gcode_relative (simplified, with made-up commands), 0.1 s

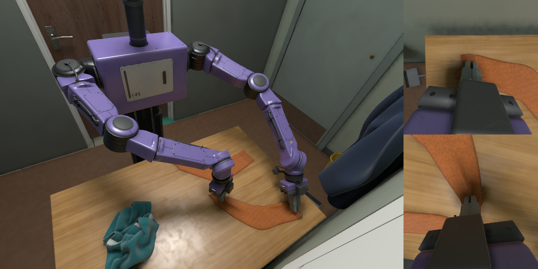R 549 117 845, 16 7 -98, 38 -93 -1, 3. L 728 359 848, 57 -9 -82, -20 -98 -3, 5. Base. Camera 812 -199 1597, -58 40 -71, 50 86 8

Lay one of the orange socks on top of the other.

T1 G91 G1 X-1.6 Y1.0 Z14.2 A-0.5 B0.1 C0.7 S0.0
T2 G91 G1 X-4.2 Y-1.6 Z13.8 A-0.5 B-0.3 C0.7 S0.0
